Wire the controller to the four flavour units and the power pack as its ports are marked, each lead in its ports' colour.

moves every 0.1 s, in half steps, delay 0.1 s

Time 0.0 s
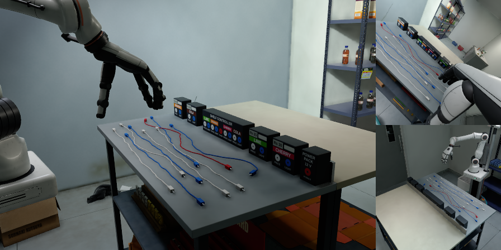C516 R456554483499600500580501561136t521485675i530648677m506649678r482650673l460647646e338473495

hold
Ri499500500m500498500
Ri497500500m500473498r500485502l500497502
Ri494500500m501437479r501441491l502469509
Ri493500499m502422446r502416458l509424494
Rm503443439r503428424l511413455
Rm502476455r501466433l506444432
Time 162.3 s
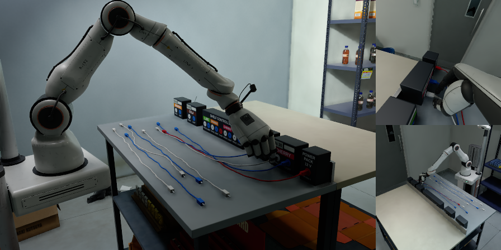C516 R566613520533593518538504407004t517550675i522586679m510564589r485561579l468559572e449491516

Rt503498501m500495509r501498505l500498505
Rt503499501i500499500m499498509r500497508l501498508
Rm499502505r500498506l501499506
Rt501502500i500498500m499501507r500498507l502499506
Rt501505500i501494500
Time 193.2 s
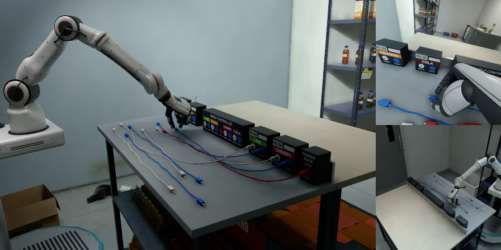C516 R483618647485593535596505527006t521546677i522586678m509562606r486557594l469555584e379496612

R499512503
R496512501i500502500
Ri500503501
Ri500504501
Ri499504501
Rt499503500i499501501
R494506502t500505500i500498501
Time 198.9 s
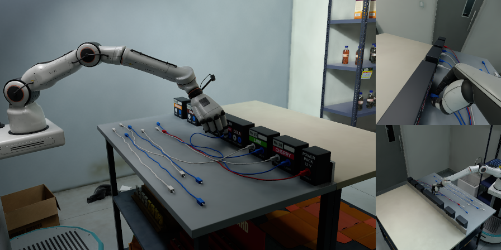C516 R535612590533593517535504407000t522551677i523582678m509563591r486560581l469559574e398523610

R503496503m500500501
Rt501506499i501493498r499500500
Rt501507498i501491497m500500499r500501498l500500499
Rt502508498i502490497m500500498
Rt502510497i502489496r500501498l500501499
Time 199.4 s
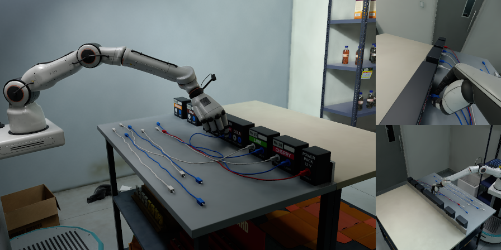C516 R536611590533593517535504407000t521552676i523582678m509563592r485560582l469559574e398524610

Rt502512497i502488496m500500498
R491498499
R485498495l501500499
R488498496t502510497i502490497r500500499
Rt501506498i501494498
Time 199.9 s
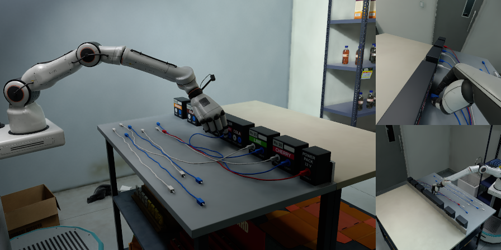C516 R534612589534593517536504407000t522552677i523581678m509564589r486561580l469559572e397521610

R496498500t501505498i500495498m500500501r500500501l501500501
Rm500500502l501499502
Rr500499502
Ri501495499m500500502
R497496503
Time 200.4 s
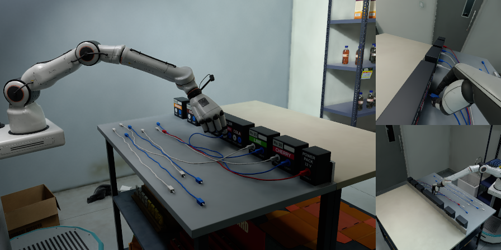C516 R534612589534593517535504407000t522551676i523582678m509564591r486560581l469558574e397521610

R498494507
R503496507
R507496506
R506498504
R503496503
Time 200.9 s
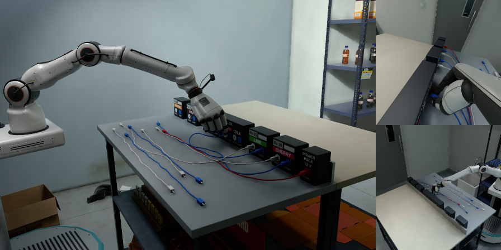C516 R535611590533593517535504407000t522552676i523582678m510564592r486560582l469558574e398523611

Ri501493498l500500501
R501496502t501506499i501492498m500500499l500501500
Rt501508498i501491497r499501499l500501499
Rt501509498i501490497m500500498r499501498
Rt502513496i502487495
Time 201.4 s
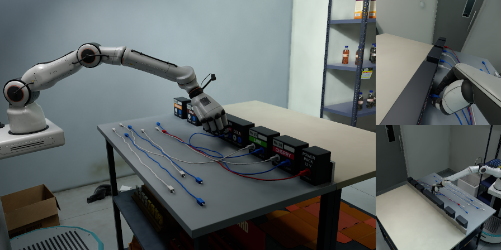C516 R535611591533593517535504407000t521551676i523581678m510564591r486560581l469559574e398523611

R501498502t503517494i503482493
Rt503518494
R502500506m500500499l501500499
R505500507r500501499
R505500507
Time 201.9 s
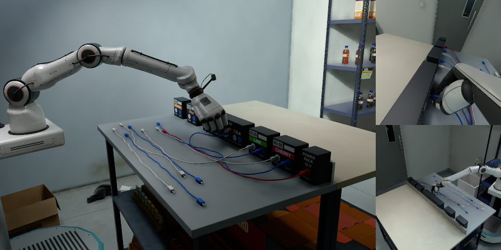C516 R536611591533593517535504407000t521552676i523581678m510564590r485561580l469559573e398524611

R505502509
R506502511
R507500512
hold
R507500508
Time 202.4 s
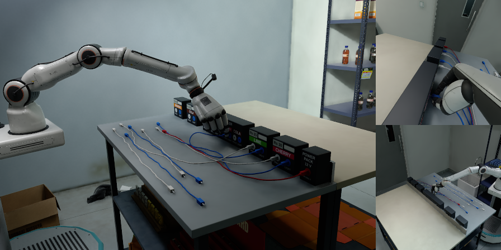C516 R536611591533593517535504406000t520553676i523581678m510564589r485561580l469559572e399525611

R509504507
R509508507
R508508510t503517495
R507504512
hold
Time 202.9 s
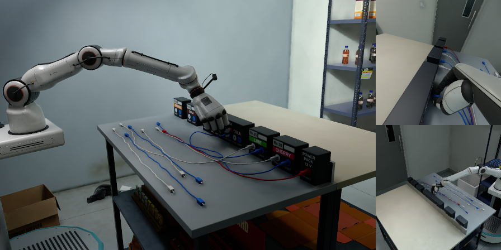C516 R537611591533593517535504406000t518554675i522582678m510564589r485561580l469559572e399526611

hold
hold
R506504515
hold
R507502512
R508502510
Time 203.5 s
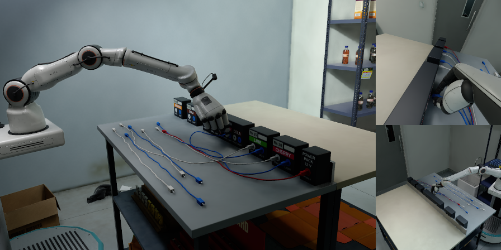C516 R537611591533593516535504406000t518555675i522583678m510564589r485561580l469559572e399526611

R510506509
R507508508
R504510511
R504508516
hold
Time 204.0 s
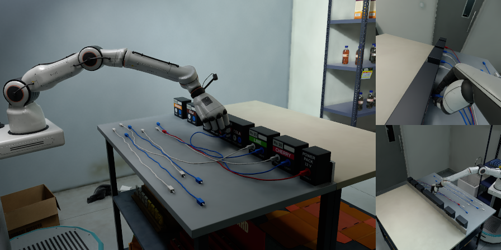C516 R537611591534593516535504406000t517555675i522583678m510564589r485561580l469559572e399527611

R505502513
hold
hold
hold
R500502506t503507498i502489497
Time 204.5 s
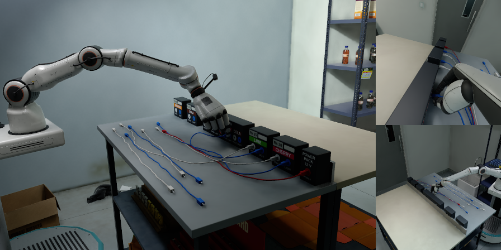C516 R537611591534593516535504406000t517556675i522583678m510564589r485561580l469559572e399527611

R498498501t500499500i500499500
R498498501i500501500
R498498501t500499500i500502500
R491498499t500499500i500502500
R483498494500498500500
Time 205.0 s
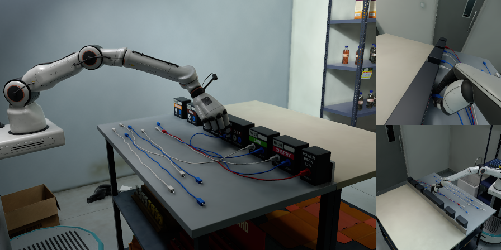C516 R537611591534593517536504407000t517553675i522586679m510564589r485561580l469559572e399525611

R479500491500496500500t500499500
R479502491
R483508496i500499500
R489514500t501499500m500500502r500499501l500499501
R494510500t502497500m500499507r501497504l500498505
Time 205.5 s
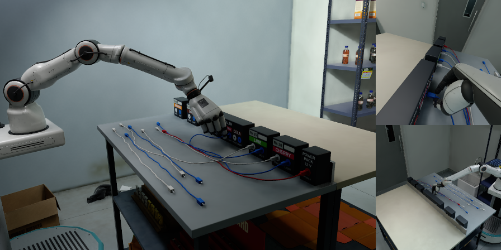C516 R533613589533593518537504407001t517552675i522586679m510564589r486561580l469559572e397520610

Ri500499499r501497505
Rt503497501m499500504r501498509l501497505
Rm499497506r499499507l501499506
R498496501m499498506r499499506l501499506
Rt501499500m500498506l501500505
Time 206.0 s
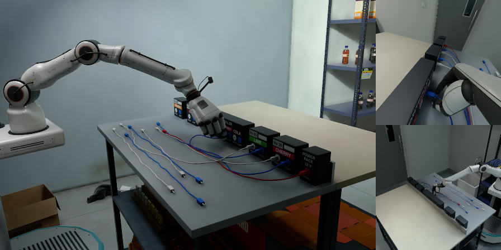C516 R533614589533593518537504407003t520548676i522585678m509561598r486558590l469556580e397520610

Rr500500503
R499496503m500501503l501500502
Rr500500502
Rm500501502
Rm500501502
hold
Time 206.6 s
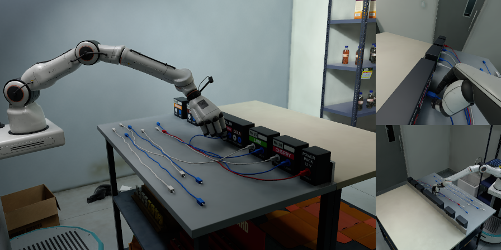C516 R533614589533593517537504407004t521548676i522585678m509561605r486557594l470556585e397521610

R496500500t500504500i500496500
R492504496
R490504497i500496500
Rt500503500i500496500
R496498501t500503500i500496500
Rt500503500i500495500
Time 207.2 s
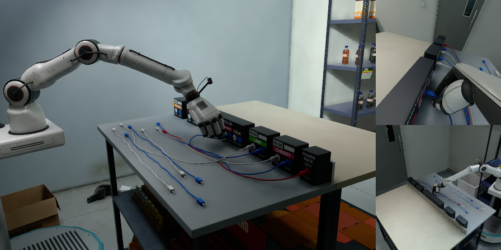C516 R532615589533593517537504407000t521552676i523580678m509562606r486557594l470556585e396520610

Rt500504500i501495500
Ri501496499m500500499
Rt501509498i502490497m500500496r500500496l500500497
R498496501t501511497i502489496m500499495l501500496
R500494500m500500495r500500496
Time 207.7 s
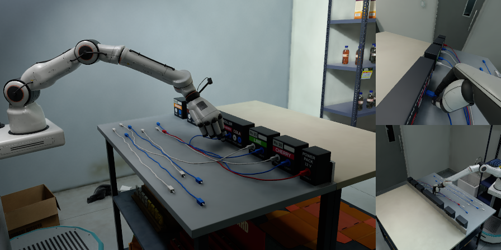C516 R532615589533593517537504407000t521554677i523578679m509562604r486557593l470556584e396520610

R501490502t501511496i502488496m500500495r500500496l501501496
R504488505t501513496i502486496m500500495r500500496
R507486508t502514495i503484494m500500496r500501496l501501497
R508488510t502515495i503482493m500500496r500501496l500501497
R509488512t503517494i504479492m500500496r500501496l500501497
